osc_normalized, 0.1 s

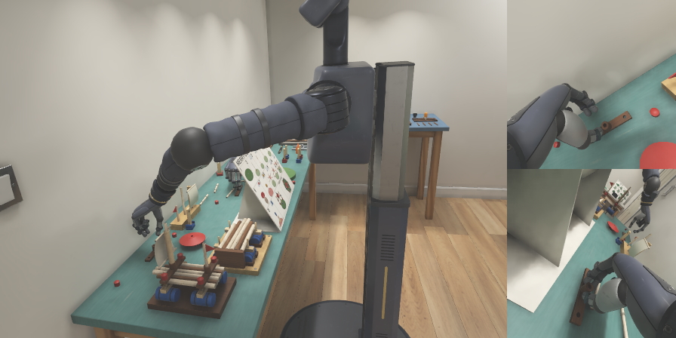R 490 -327 26, -2 18 -98, -6 98 18, 11, tips 15 34 124, 24 61 125, 6 60 125, -10 40 61, -21 40 56. L 630 194 76, -1 0 -100, -100 -2 1, 28, tips 15 -26 124, 24 -68 126, 6 -69 125, -10 -41 66, -21 -39 60. Base. Camera 31 1064 620, 25 -91 -33, -97 -24 -7

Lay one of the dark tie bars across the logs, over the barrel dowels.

[0.000, 0.001, 0.074, 0.000, 0.001, -0.007, 1.00, 0.000, 0.000, 0.000, 0.000, 0.000, 0.000, 0.000, 0.000, 0.000, 0.000, 0.000, 0.000, 0.000, 0.000, 0.000, 0.000, 0.000, 0.000, 0.000, 0.000, 0.000, 0.42, 0.000, 0.000, 0.000, 0.000, 0.000, 0.000, 0.000, 0.000, 0.000, 0.000, 0.000, 0.000, 0.000, 0.000, 0.000, 0.000, 0.000, 0.000]
